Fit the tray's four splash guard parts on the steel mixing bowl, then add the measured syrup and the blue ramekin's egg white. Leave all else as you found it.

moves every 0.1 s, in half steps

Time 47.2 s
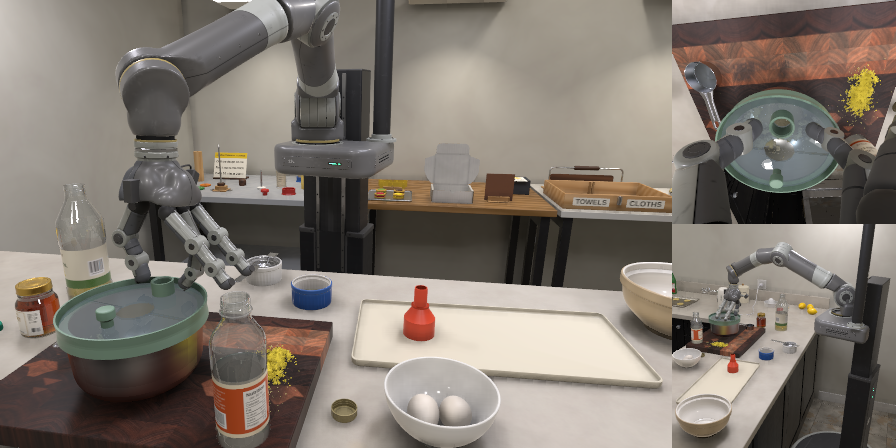C516 R436565417497600495596501471055t500460676i530627655m500538678r470627655e489460498

R500446500
R500454500
R500472500
hold
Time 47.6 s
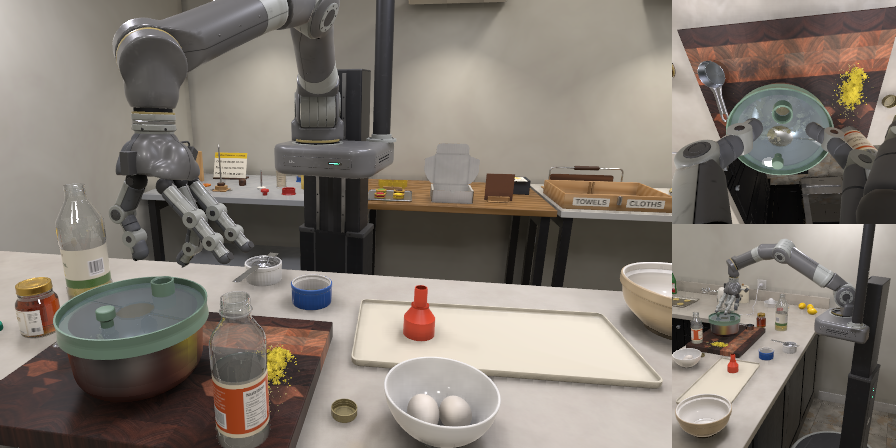C516 R436555417497600494596501471055t500461676i530627655m500538678r470627655e488456500

hold
hold
hold
hold
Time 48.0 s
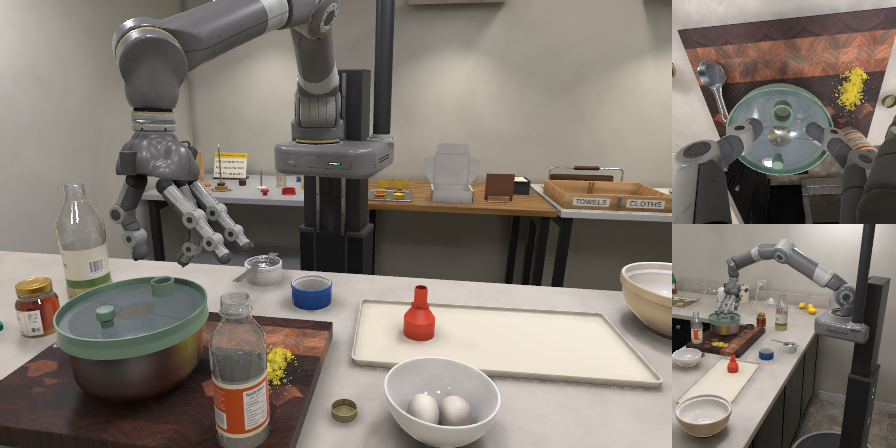C516 R436555417497600495596501471055t500461676i530627655m500538678r470627655e488456500

hold
hold
hold
hold
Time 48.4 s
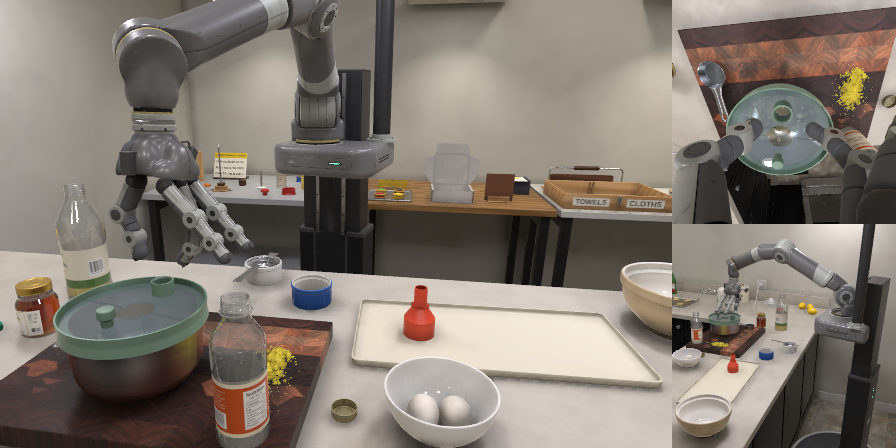C516 R436555417497600495596501471055t500461676i530627655m500538678r470627655e488456500

hold
hold
hold
hold
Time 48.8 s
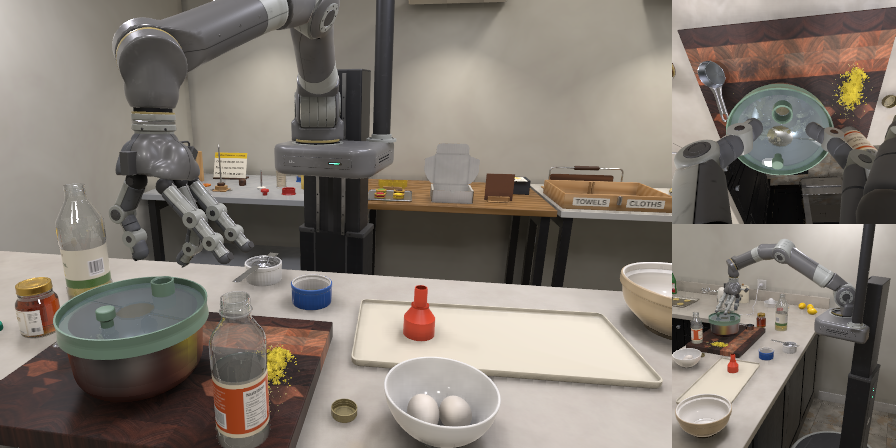C516 R436555417497600495596501471055t500461676i530627655m500538678r470627655e488456500

hold
hold
hold
hold
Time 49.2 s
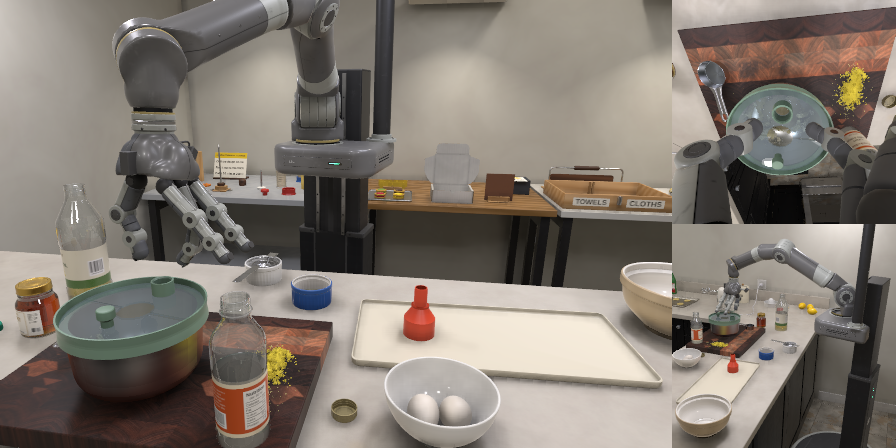C516 R436555417497600495596501471055t500461676i530627655m500538678r470627655e488456500

hold
hold
hold
hold
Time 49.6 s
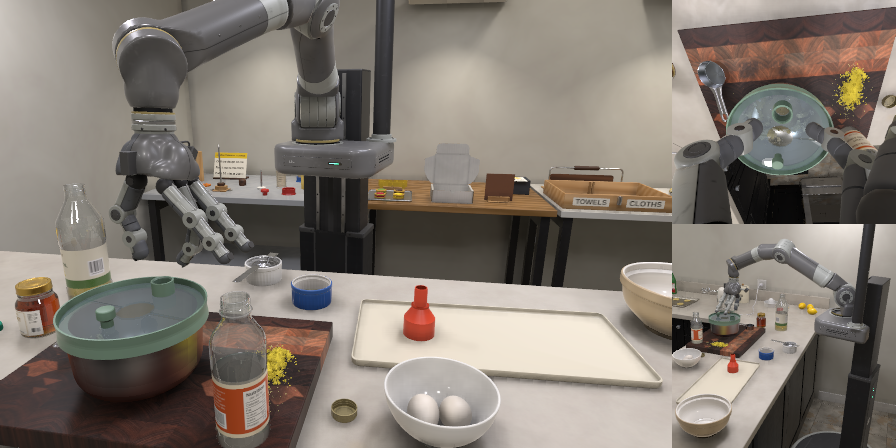C516 R436555417497600495596501471055t500461676i530627655m500538678r470627655e488456500

hold
hold
hold
hold
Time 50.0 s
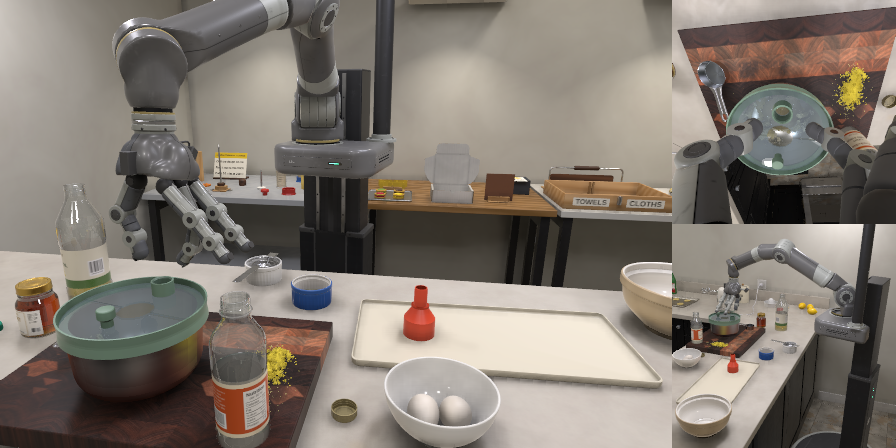C516 R436555417497600495596501471055t500461676i530627655m500538678r470627655e488456500

hold
hold
hold
hold
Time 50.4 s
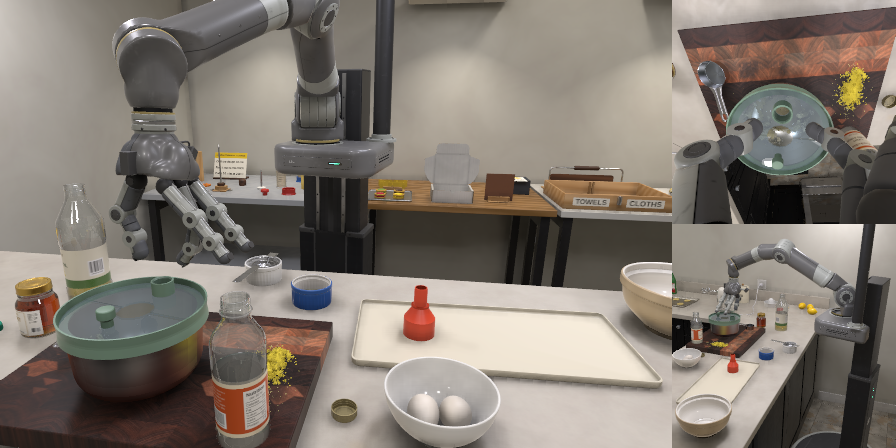C516 R436555417497600495596501471055t500461676i530627655m500538678r470627655e488456500

hold
hold
hold
hold
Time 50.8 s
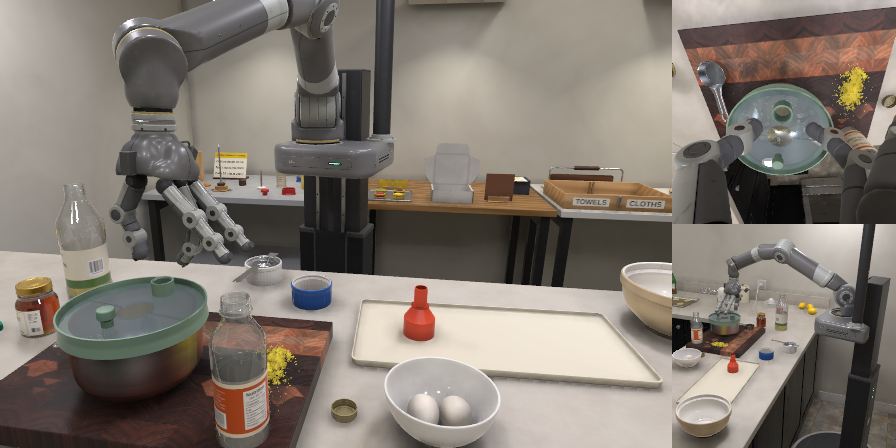C516 R436555417497600495596501471055t500461676i530627655m500538678r470627655e488456500

hold
hold
hold
hold
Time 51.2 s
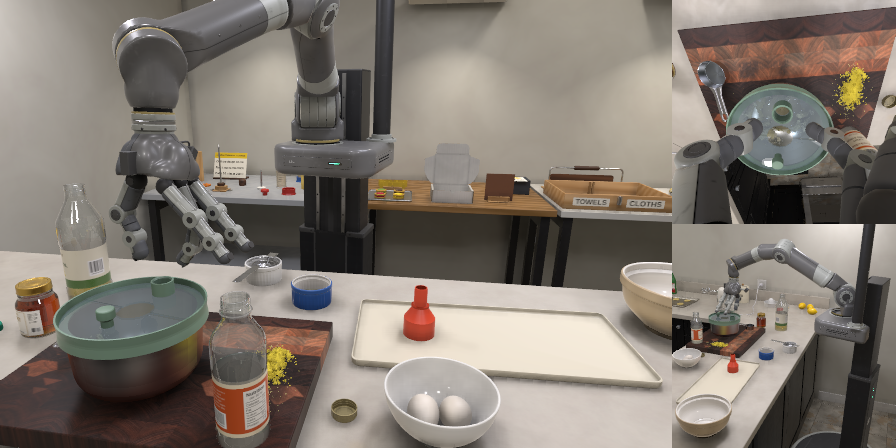C516 R436555417497600495596501471055t500461676i530627655m500538678r470627655e488456500

hold
hold
hold
hold
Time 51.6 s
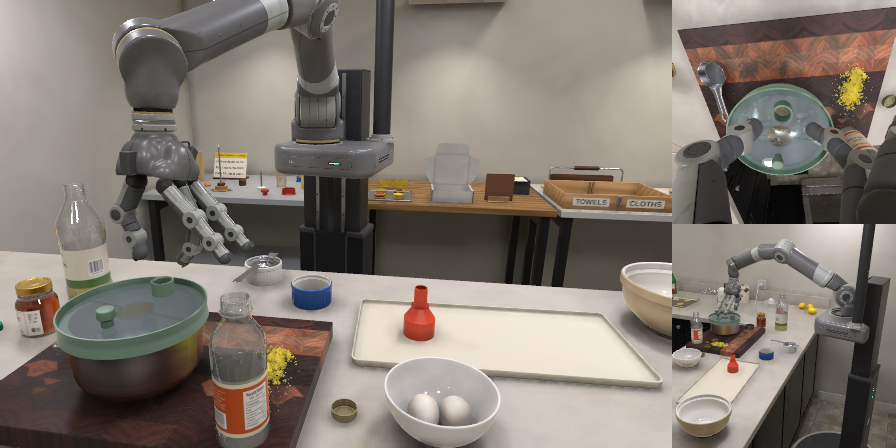C516 R436555417497600495596501471055t500461676i530627655m500538678r470627655e488456500

hold
hold
hold
hold
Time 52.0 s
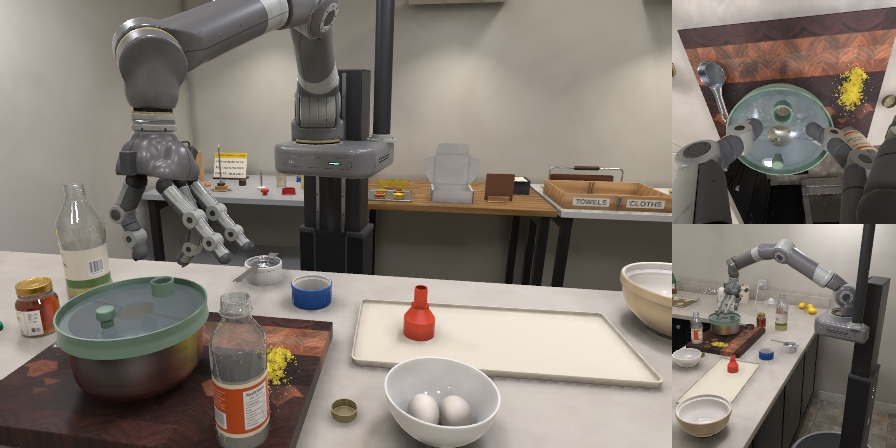C516 R436555417497600495596501471055t500461676i530627655m500538678r470627655e488456500

hold
hold
hold
Rt500498501m500502501
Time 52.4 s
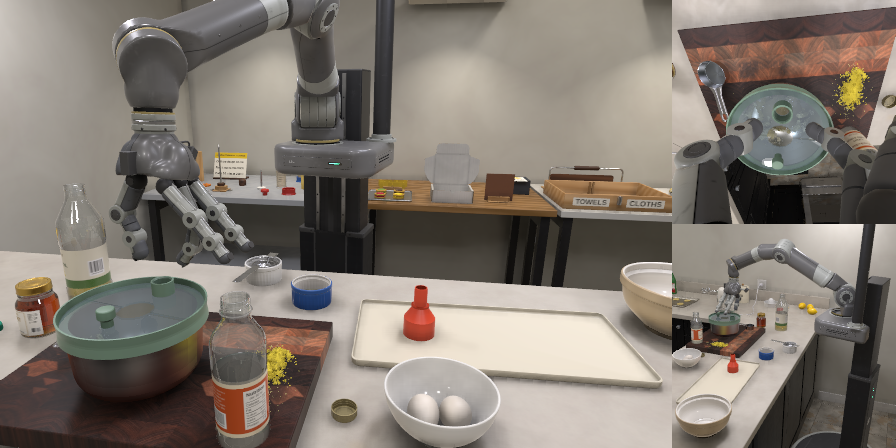C516 R436555417497600495596501471055t500461676i530627655m500538678r470627655e488456500

Rt500487505m500513504r500499501
Rt500467505i500499501m500531504
Rt500456501i500498501m500538501r500499501
Rt500461496i500498502m500538496r500499501
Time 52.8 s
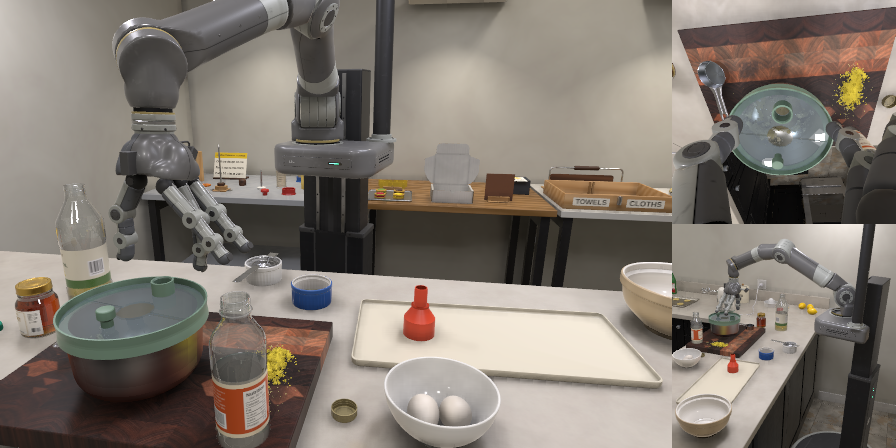C516 R436555417497600495596501471124t500426681i530624658m500573682r470626656e488456500

Rt500477496i500500499
Rt500486496
Rt500492497
Rt500496499i500505496
